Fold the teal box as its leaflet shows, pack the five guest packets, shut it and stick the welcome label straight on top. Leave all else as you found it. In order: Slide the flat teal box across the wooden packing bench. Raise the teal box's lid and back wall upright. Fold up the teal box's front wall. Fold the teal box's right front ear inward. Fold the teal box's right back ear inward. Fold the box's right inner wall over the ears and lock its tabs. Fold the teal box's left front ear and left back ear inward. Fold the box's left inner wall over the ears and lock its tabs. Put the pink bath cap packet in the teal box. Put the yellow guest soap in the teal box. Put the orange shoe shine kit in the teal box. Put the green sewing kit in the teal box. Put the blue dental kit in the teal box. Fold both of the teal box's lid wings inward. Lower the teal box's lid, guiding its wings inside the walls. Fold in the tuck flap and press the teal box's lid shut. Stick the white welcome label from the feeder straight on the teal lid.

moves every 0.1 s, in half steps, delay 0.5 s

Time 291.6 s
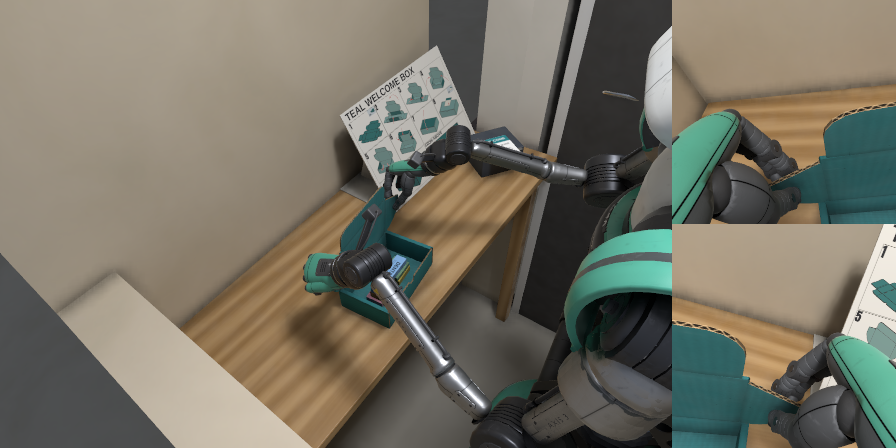C544 R512688459464591480441495581000t514539624i524551625m507553625r490542556l478542551e625674441 L477688407506591542597506475000t514463624i524450625m506448625r490458556l478458551e544678316

R506516471493526526500e527516438 L528514506528474502500t505489496i497508497e553508485
R504516471493526526500e526512445 L527516509528474502500e549508487
R499516471494526525500e523508455 L528516511526474503500e547506492
R495516471497522521500e514506469 L525514514521476503500t502488496m500503499e539504498
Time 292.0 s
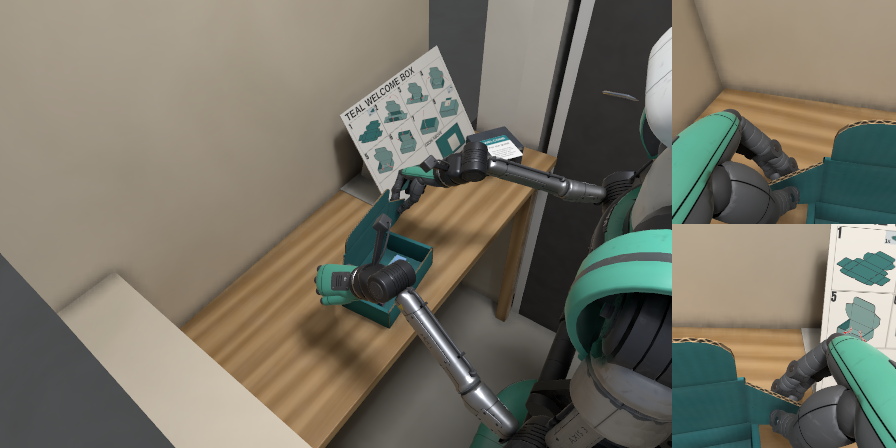C544 R514689457448584482457492590000t513539624i524552625m507553625r490543556l478542551e631678434 L480689405498583556599508492000t514462624i524450626m506448625r490457556l478458551e551680311

R493514472497518517500m499497499e506502481 L524512517515482504500e527502505
R490510480e500502491 L516510519510490502500e514502506
R489508487497502504500e496502495 L510508515
Re495500498 Lt498488496m500502499
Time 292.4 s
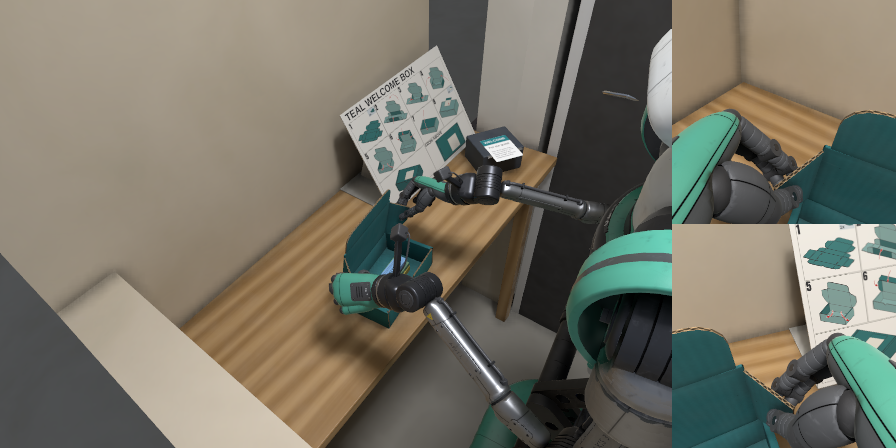C544 R516690453431572490476490597000t516538624i524554626m506551625r490543556l478542551e637681423 L484690406485571569599510512000t516463624i524447626m506451624r490457556l478458551e561682307

Rt498511496i498489496
hold
R493506490499496498500t499505498i499495498m500499499 L508506512499506498500t498494498i499507498m500501499
R494506487498494496500t500499500i499500500m500499500 L510506511498506496500t500501500i500501500m500501500e483500493
